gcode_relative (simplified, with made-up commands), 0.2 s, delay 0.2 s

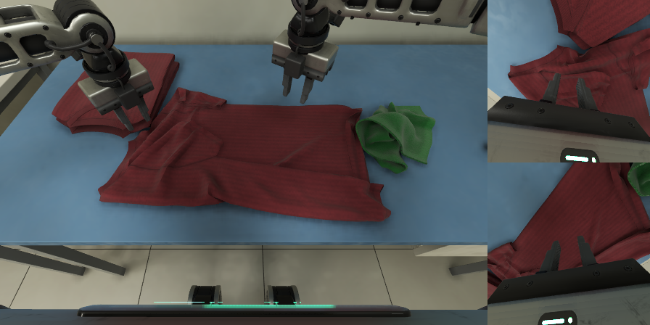R 526 -118 932, 8 -5 -100, -57 -82 0, 34. L 470 243 903, 8 6 -100, 69 -73 1, 32. Base. Head 0 56. Camera 111 0 1264, 56 0 -83, 0 -100 0

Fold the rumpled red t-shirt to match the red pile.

T1 G91 G1 X-31.3 Y28.9 Z-11.9 A0.8 B0.4 C-6.3 S33.7
T2 G91 G1 X-22.8 Y6.6 Z-8.8 A-1.0 B0.4 C7.6 S31.8
